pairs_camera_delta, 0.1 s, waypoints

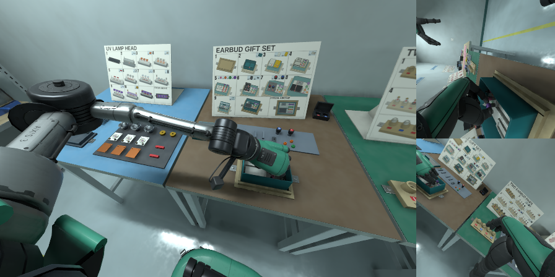R 484 136 83, 8 69 72, 15 -72 67, 96, tips 15 -12 123, 21 106 124, 4 106 125, -13 107 122, -28 104 102. L 193 79 423, 42 16 89, -82 -35 45, 2, tips 15 -34 124, 16 -59 125, 6 -44 73, -10 -40 64, -21 -39 58. Base. Camera 425, -8 -69 -72

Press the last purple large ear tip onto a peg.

R: position x=+0 y=-1 z=+1 rotation rx=+0.6 ry=+0.1 rz=-0.1 thumb thumb_x=+0 thumb_y=+0 thumb_z=+0 index index_x=+0 index_y=+0 index_z=+0 middle middle_x=+0 middle_y=+0 middle_z=+0 ring ring_x=+0 ring_y=+0 ring_z=+0 little little_x=+0 little_y=+0 little_z=+0 | L: position x=-1 y=+0 z=-1 rotation rx=+0.0 ry=+0.4 rz=+0.4 grip=-2 thumb thumb_x=+0 thumb_y=-1 thumb_z=-1 index index_x=+0 index_y=+2 index_z=-1 middle middle_x=+0 middle_y=+0 middle_z=-1 ring ring_x=+0 ring_y=+0 ring_z=+0 little little_x=+0 little_y=+0 little_z=+1 | base forward=+0 left=+0 turn_left=+0.0
